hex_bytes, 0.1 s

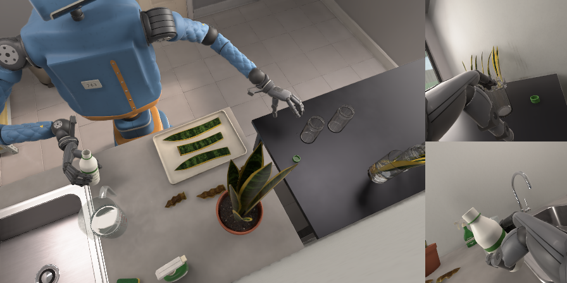R -430 865 334, 85 33 -41, -30 -33 -89, 37, tips 16 17 123, 26 69 125, 6 73 125, -15 76 121. L 323 1023 672, 35 75 -56, -75 58 32, 96, tips 17 13 122, 29 -104 124, 6 -107 125, -18 -107 121. Camera 1134, -1 89 46, 100 1 0

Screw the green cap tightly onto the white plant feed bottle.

800800800800800800C4580080080080080080080080080080080080083B7FF8397E678F8CC000800800800800800800800800800800800800
